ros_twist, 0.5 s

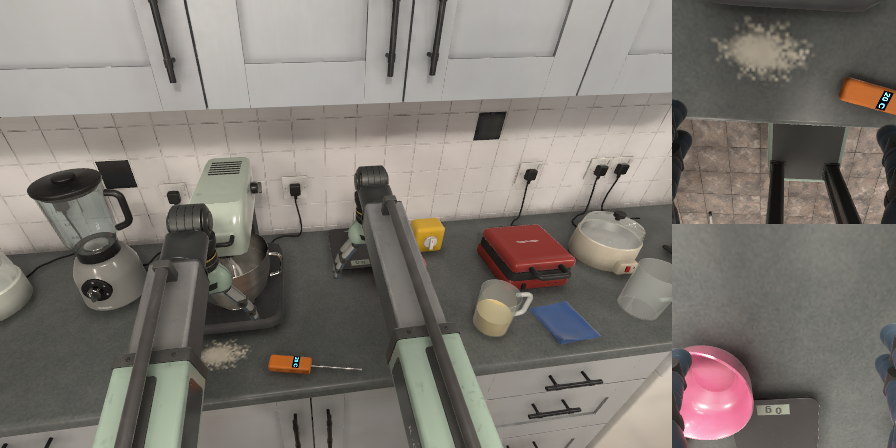R 683 -170 167, 0 0 -100, 0 100 0, 126, tips 0 -75 146, 12 74 147, -12 74 147. L 562 170 173, 0 0 -100, 0 -100 0, 126, tips 0 75 145, 12 -74 147, -12 -74 147. Camera 48 -12 747, 82 -11 -57, -13 -99 0

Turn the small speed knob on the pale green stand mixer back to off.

right_twist: {linear: {x: 0.000, y: 0.000, z: 0.000}, angular: {x: 0.00, y: 0.00, z: 0.00}}
right_gripper: {position: 0.126}
right_thumb: {thumb_x: 0.000, thumb_y: 0.000, thumb_z: 0.000}
right_index: {index_x: 0.000, index_y: 0.000, index_z: 0.000}
right_middle: {middle_x: 0.000, middle_y: 0.000, middle_z: 0.000}
left_twist: {linear: {x: -0.004, y: -0.086, z: 0.019}, angular: {x: 0.17, y: -0.10, z: -0.20}}
left_gripper: {position: 0.107}
left_thumb: {thumb_x: 0.000, thumb_y: -0.026, thumb_z: 0.000}
left_index: {index_x: 0.000, index_y: 0.027, index_z: 0.000}
left_middle: {middle_x: 0.000, middle_y: 0.027, middle_z: 0.000}
